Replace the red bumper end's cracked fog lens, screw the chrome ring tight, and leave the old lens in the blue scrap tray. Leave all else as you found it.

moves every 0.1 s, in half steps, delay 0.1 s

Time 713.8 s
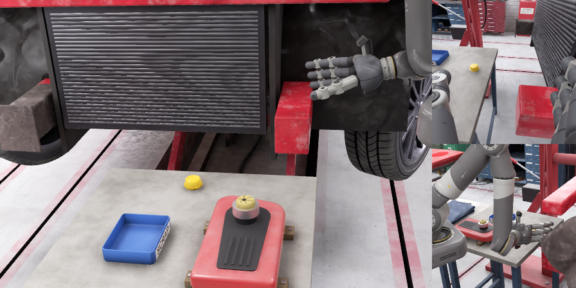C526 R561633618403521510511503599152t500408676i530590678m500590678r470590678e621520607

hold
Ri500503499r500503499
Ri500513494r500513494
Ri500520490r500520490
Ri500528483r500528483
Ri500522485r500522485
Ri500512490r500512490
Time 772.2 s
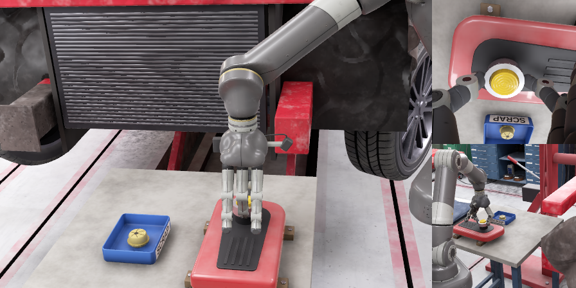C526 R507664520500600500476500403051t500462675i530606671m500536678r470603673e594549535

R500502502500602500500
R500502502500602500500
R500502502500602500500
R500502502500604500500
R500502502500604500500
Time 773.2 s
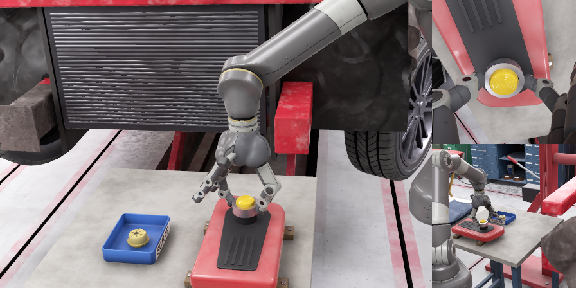C526 R507664520500600500420500559051t500462675i530606671m500536678r470603674e595550524

R502502502500602500500
R502502502500602500500
R502502502500602500500
R502502502500602500500e501510465
R502502502500602500500
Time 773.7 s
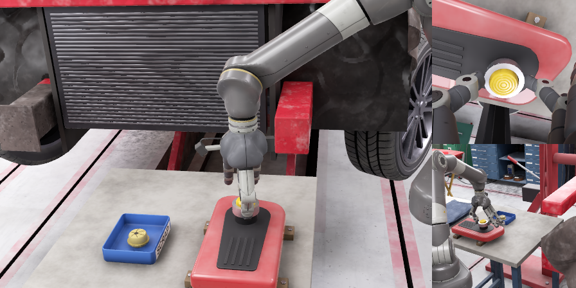C526 R507665520499600500505500600051t500462675i530606671m500536678r470603674e596551517

R502502502500602500500
R502502502500602498500
R502502502500602498500
R502502502500602500500
R502502502502602500500
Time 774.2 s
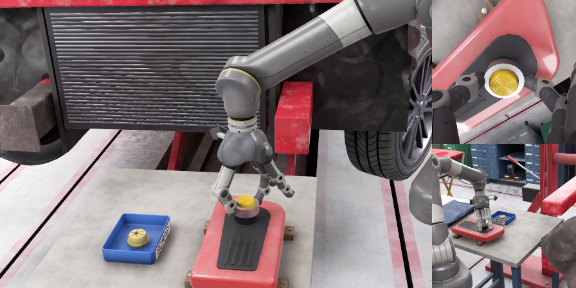C526 R507665520500600500586500551051t500462675i530606671m500536678r470603674e596554507

R502502502502602500500
R502502502500600500500
R502502502500590500500e496540435
R502502502500574500500e494562413
R502502500502554500500e494562424
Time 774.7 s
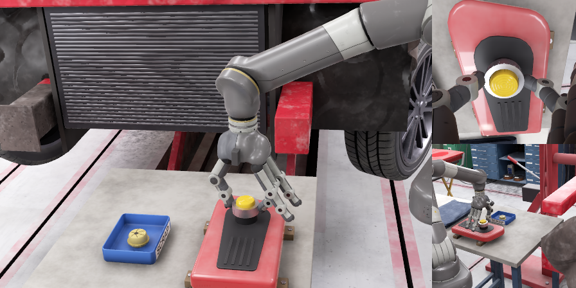C526 R507665520500600500592500460051t500462675i530606671m500536678r470603674e596561494

R500502500500536500500e493548448
R500502502500518500500
hold
hold
Rt500518495i500501499m500472492r500504497
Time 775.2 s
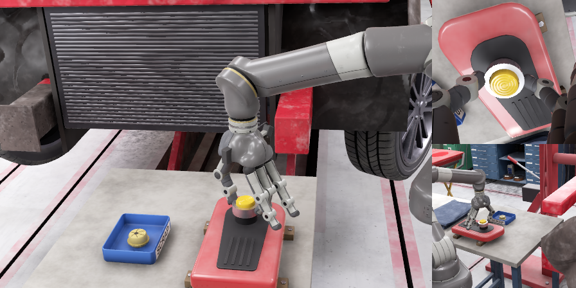C526 R507665520500600500575500434051t500462675i530606671m500537678r470603674e595571482

Rt500506499i500501500m500490498r500502499
Rt500499500i500501500m500501500r500501500
Rt500498500m500502500
Rt500497500m500503500
Rt500496500m500503500r500499500
R500500500t500493500i500508494m500506500r500511493
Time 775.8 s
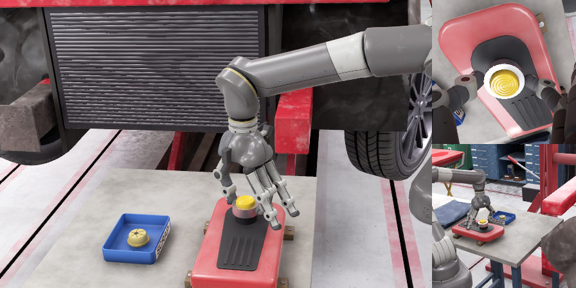C526 R507665521500600500575500434057t500459675i530606672m500540678r470603674e595571482

Rt500495500i500507495m500504500r500514491
Ri500514490r500513491
Ri500512491r500508494
R500498500500498500500i500509493r500508493
R500498500500488500500i500505496r500508493e499506494
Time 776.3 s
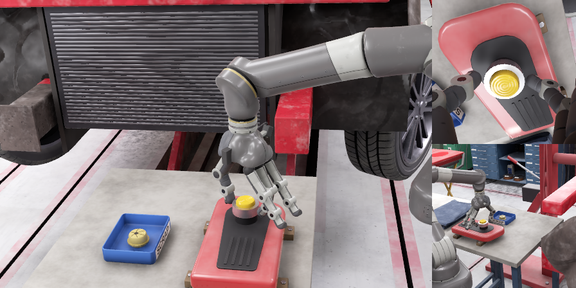C526 R507665521500600500576500435066t500454675i530614666m500544678r470616664e595571482

R500500500500472500500i500505496r500505496e498510492
R500500500500452500500
R500500500500434500500i500505496r500505496
R500498502500416500500i500505495e505454550
R502500500500404500500
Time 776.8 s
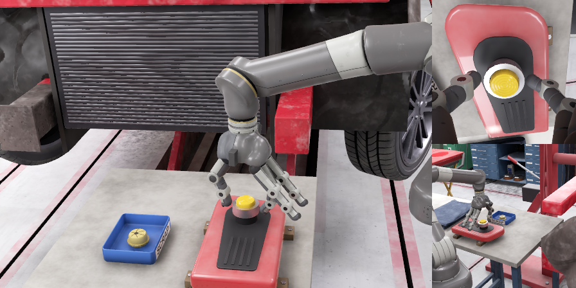C526 R507665521500600501594500465066t500454675i530621661m500544678r470623658e596569484

R500498500500402500500i500504496
R500498500500402498500r500502498
R500498498500400498500
R500500500498400500500
R502500500498402500500
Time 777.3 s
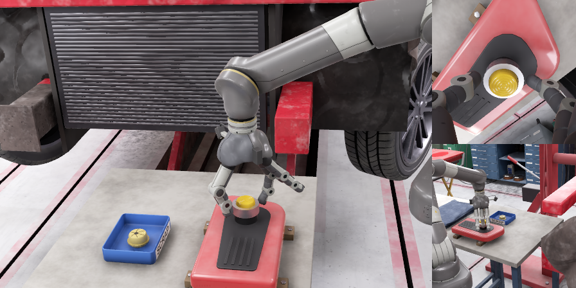C526 R507665520500600501583499556066t500454675i530621660m500544678r470623659e596559499

R500498500500402500500i500505496
R500498500500400500500
R500500500498400500500
R500500500498402500500i500501499
R500500500500402500500e499492525
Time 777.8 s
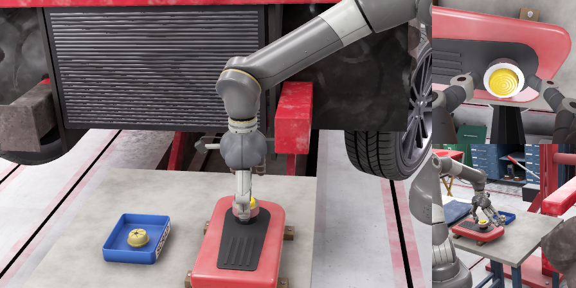C526 R507665520500600500501500600066t500454675i530625657m500544678r470623659e596553511

R500498500500400500500
R502500500500400500500
R500500502500402500500
R500500502500402500500
R500500500500400500500
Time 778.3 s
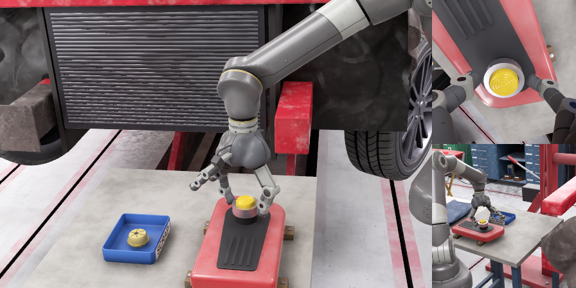C526 R507665520500600500419500558066t500454675i530625657m500544678r470623659e595551519

R500500500500400500500
R500498500500400498500e496498517
R500498500500400498500
R500500500500402500500
R500500502500402500500
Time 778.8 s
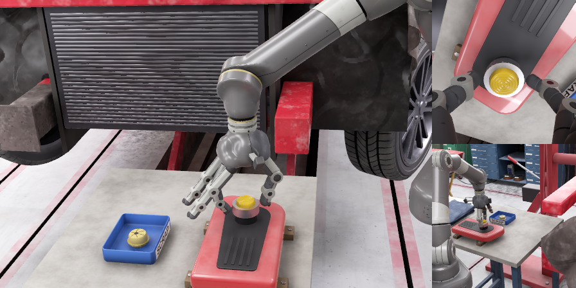C526 R507665520500600500406500466066t500454675i530625657m500544678r470623659e594550525

R502500500500400500500
R500500500500400500500
R500500500500400500500
R500500500500400500500e497500513
R500500502500400500500
